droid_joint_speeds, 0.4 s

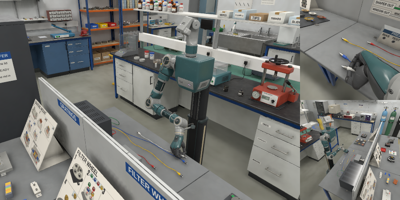R joints 19 14 -85 104 -15 -62 92, 289 200 -4, -7 42 -91, 98 18 1, 2, tips 18 34 106, 18 58 108, 7 44 74, -10 40 66, -21 40 59. Torso joints 845. Base. Camera 1210 961 946, -59 -69 -42, -77 64 1

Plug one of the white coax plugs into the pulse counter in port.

[0.00, 0.00, 0.00, 0.00, 0.00, 0.00, 0.00, 1.00, 0.009, 0.056, -0.036, 0.013, -0.048, -0.039, 0.000, 0.000, -0.007, 0.000, 0.001, -0.006, -0.001, 0.000, -0.005, 0.000, 0.000, 0.000, 0.000]
